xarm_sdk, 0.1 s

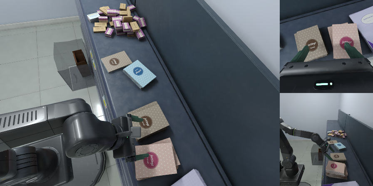R 539 -79 125, 67 -14 -73, -21 -98 0, 110. Camera 461 -122 603, 25 39 -89, 93 -35 11
arm.set_servo_cartesian([538.5, -78.5, 124.9, -179.8, -42.8, -12.0])
arm.set_gripper_position(850)

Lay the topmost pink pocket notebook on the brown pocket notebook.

arm.set_servo_cartesian([538.1, -130.7, 127.6, -179.8, -42.8, -14.0])
